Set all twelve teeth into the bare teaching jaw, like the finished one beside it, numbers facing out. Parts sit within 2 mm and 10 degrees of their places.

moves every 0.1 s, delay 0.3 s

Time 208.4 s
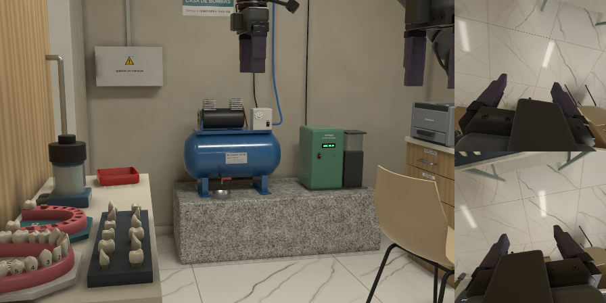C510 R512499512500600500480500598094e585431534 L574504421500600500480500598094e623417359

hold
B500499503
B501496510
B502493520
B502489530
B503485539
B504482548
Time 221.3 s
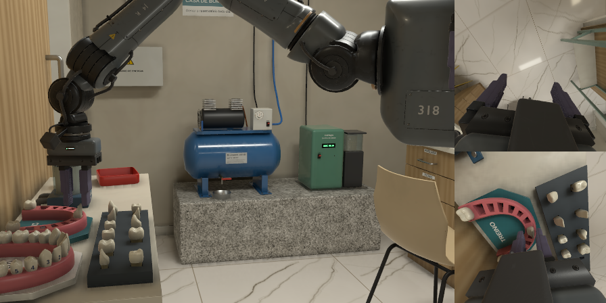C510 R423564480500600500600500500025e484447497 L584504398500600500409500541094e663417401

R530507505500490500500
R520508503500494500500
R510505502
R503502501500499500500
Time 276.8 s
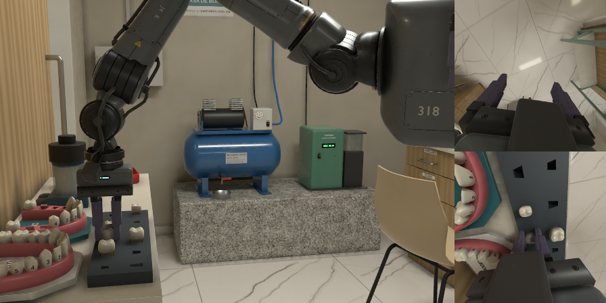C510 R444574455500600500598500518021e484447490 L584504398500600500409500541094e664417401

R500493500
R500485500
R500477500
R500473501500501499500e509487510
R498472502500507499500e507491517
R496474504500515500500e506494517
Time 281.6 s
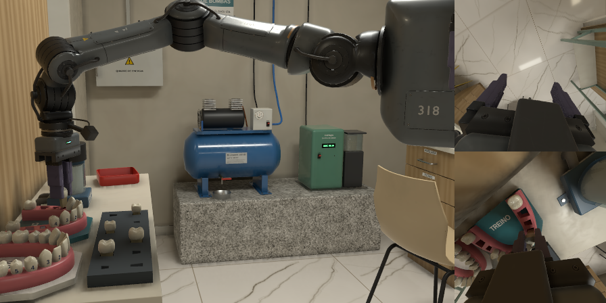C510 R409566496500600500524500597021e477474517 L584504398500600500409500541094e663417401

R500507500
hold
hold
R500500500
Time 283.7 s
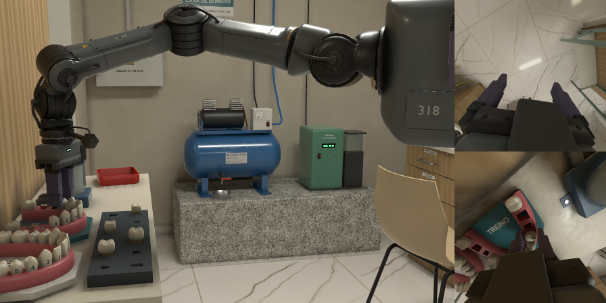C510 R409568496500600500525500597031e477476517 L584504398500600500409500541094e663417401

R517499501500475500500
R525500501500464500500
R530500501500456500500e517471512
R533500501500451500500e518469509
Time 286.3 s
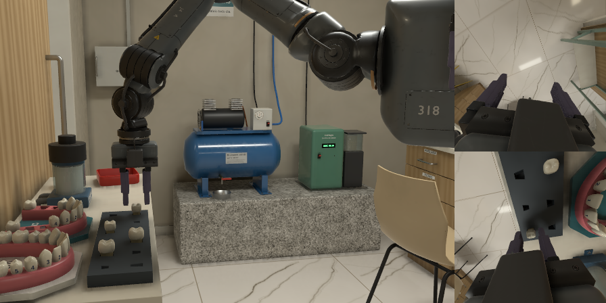C510 R449571497500600500402500482034e495446525 L584504398500600500409500541094e663417401

R499503500
hold
hold
R500500500499500500477
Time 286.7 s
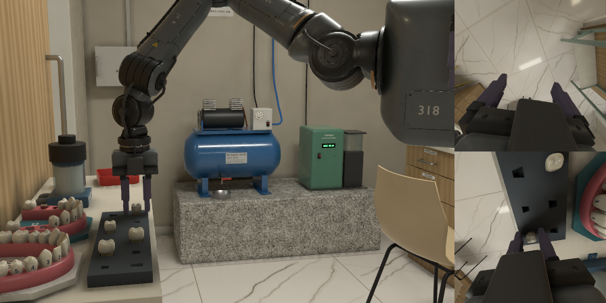C510 R449574497500600500402500482034e493448525 L584504398500600500409500541094e663417401

hold
hold
hold
hold
hold
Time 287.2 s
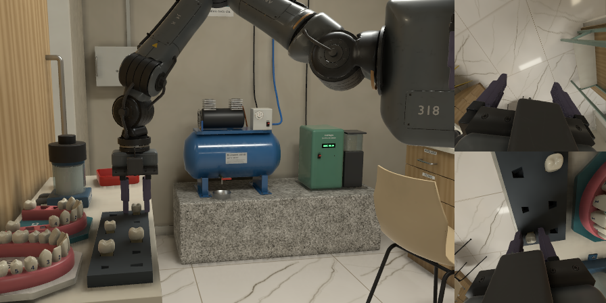C510 R449574497500600499402500482034e493448526 L584504398500600500409500541094e663417401

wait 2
R500493500
R500485500
R500478500
R500473500
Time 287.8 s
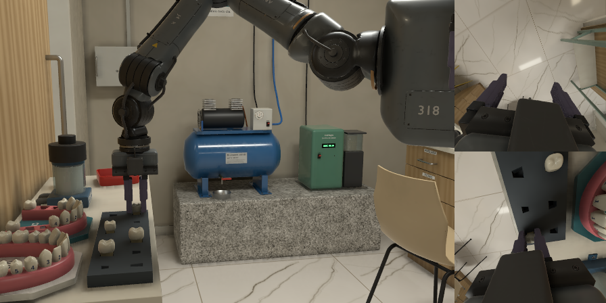C510 R449574497500600499402500482019e493448526 L584504398500600500409500541094e663417401

R496472499500505500500
R489474500500512500500
R479480499500523499500e499499496
R471487499500534499500
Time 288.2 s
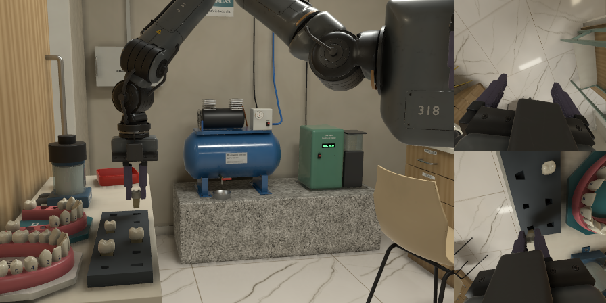C510 R449565497500600499402500482019e498443526 L584504398500600500409500541094e663417401

R465494499500541500500
R462498500501544500500
R461500500501545500500
R461501499500546501500
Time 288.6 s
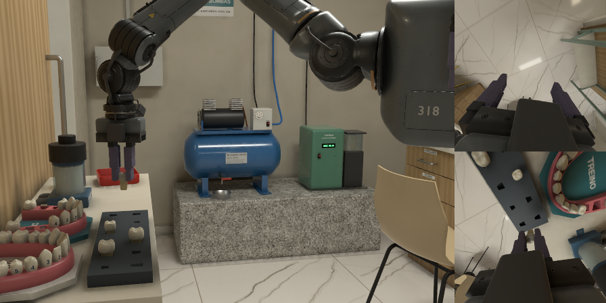C510 R441556497500600499401501516020e498442525 L584504398500600500409500541094e663417401

R461501499500546501500
R461502499501545500500e477527481
R463502499500542500500e479525478
R468502500500537501500
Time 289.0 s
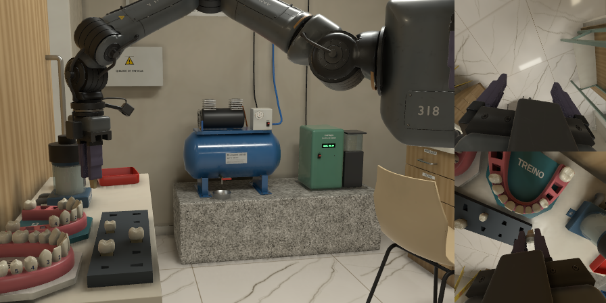C510 R426555497500600500428500569020e488453523 L584504398500600500409500541094e664417401

R477502501500527501500
R486501500500517500500
R493500499500508500500
hold
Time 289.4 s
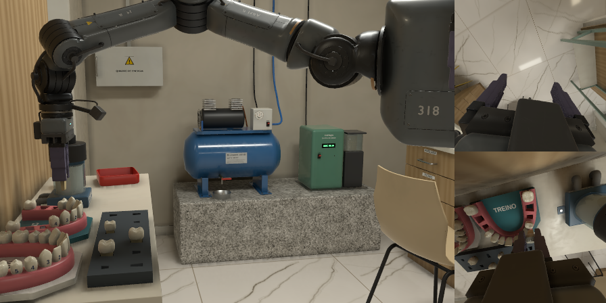C510 R408556496500600500493500600020e479465514 L584504398500600500409500541094e663417401

hold
hold
hold
hold
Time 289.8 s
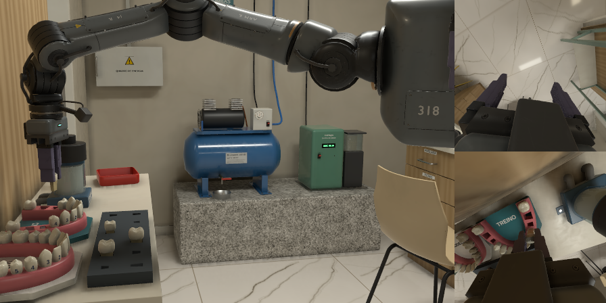C510 R404557496500600500509500600020e477468510 L584504398500600500409500541094e663417401

hold
R500506500
R500512500
R500517500
R499519499
R500519500
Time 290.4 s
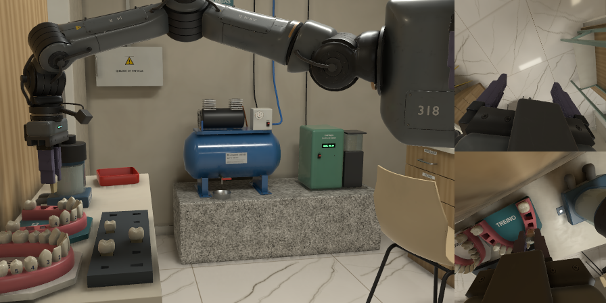C510 R404558496500600500508500600020e477468511 L584504398500600500409500541094e663417401

R500517500
R500515500
R500512500
R500508500
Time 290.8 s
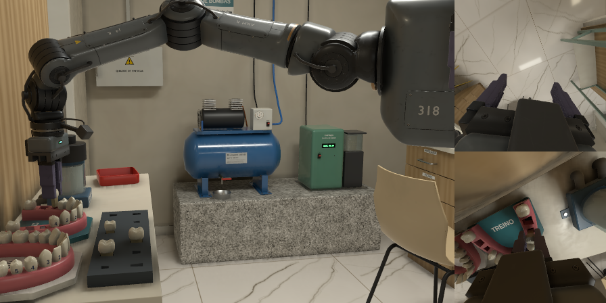C510 R404566496500600500508500600020e475473511 L584504398500600500409500541094e663417401

R500506500
hold
R500501500
hold
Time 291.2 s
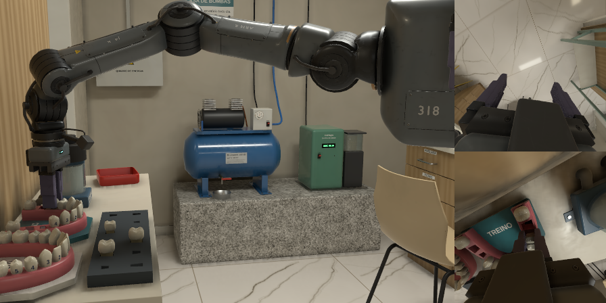C510 R404571496500600500508500600020e475476511 L584504398500600500409500541094e663417401

hold
R500501500501500500511
hold
hold
hold
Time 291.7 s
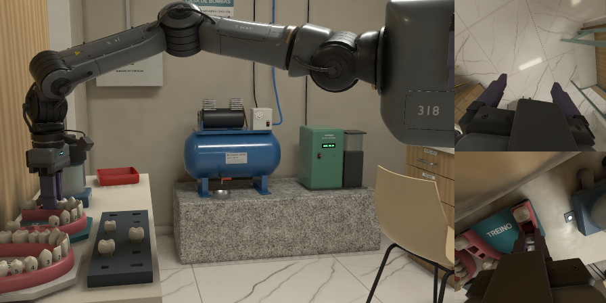C510 R404572496500600500508500600020e475476511 L584504398500600500409500541094e663417401

hold
hold
hold
hold
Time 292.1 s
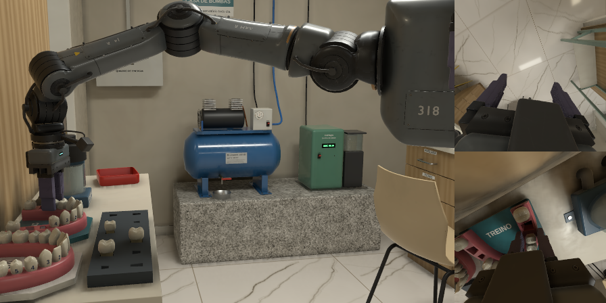C510 R404572496500600501508499600031e474476511 L584504398500600500409500541094e663417401

hold
R500493500
R500485500
R499481500
R500481500500499500503
R502488499500494500500
R504496497500486500500
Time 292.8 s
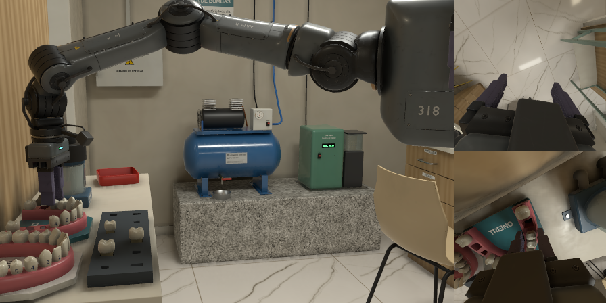C510 R404568496500600500508500600031e475475511 L584504398500600500409500541094e663417401

R508500495500473500500e504487502
R510500493500461500500e506482501
R512500491500453500500
R514500490500449500500
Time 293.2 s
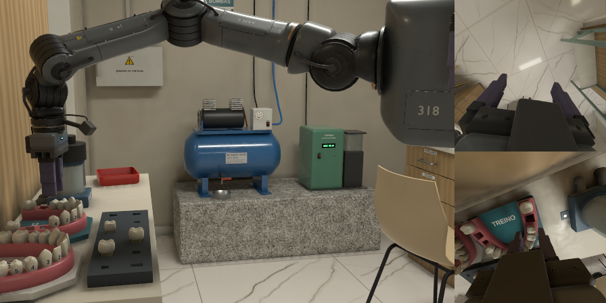C510 R405564495500600500492500600034e476471511 L584504398500600500409500541094e663417401

R514500490500448500500
R514500490500447500500
R514500490500447500500e507479489
R514499490500447499500
